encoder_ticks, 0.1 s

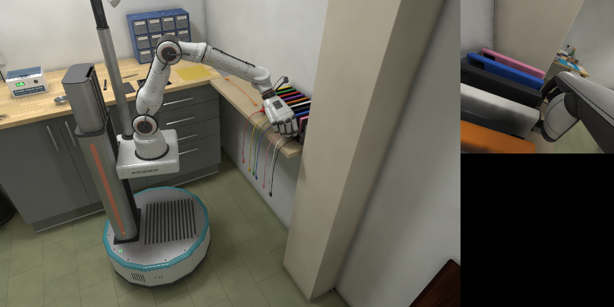R joints 3 19 98 -69 59 95, 710 -171 927, 27 -6 -96, 17 -98 11, 0, tips 25 52 155, 27 82 158, 9 64 89, -15 61 79, -31 59 72. Torso joints 392. Base. Camera 241 -1273 1728, 13 78 -61, 98 -18 -1
2085,2260,3159,1266,2723,3134,0,25,52,155,27,82,158,9,64,89,-15,61,79,-31,59,72,392,0,0,2048

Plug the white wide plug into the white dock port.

2084,2263,3157,1265,2724,3133,0,28,68,147,29,65,147,9,64,89,-15,62,79,-31,59,72,392,0,0,2048
